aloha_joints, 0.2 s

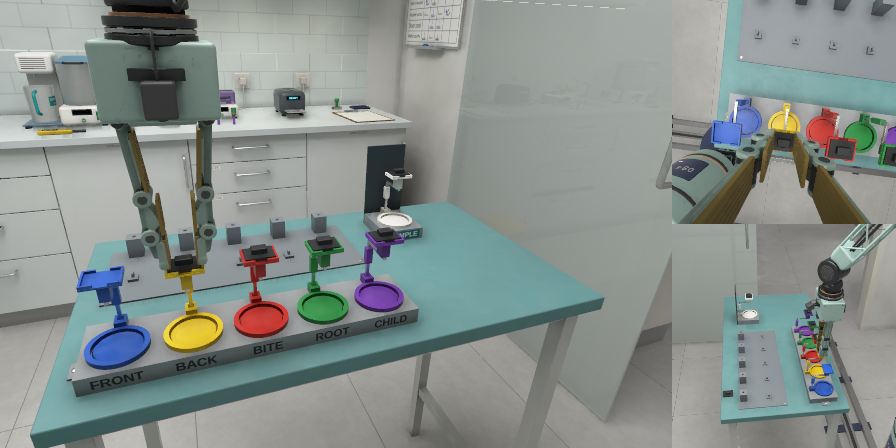R joints 46 11 135 2 34 -47, 361 -340 163, 2 0 -100, -1 -100 -1, 31. Torso joints 72. Base. Camera -153 -353 411, 85 -33 -41, -35 -94 2
[0.810, 0.195, 2.350, 0.027, 0.589, -0.823, 0.18, 0.072, 0.000, 0.000, 0.000]

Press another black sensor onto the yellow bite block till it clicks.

[0.810, 0.197, 2.351, 0.027, 0.588, -0.823, 0.20, 0.072, 0.000, 0.000, 0.000]
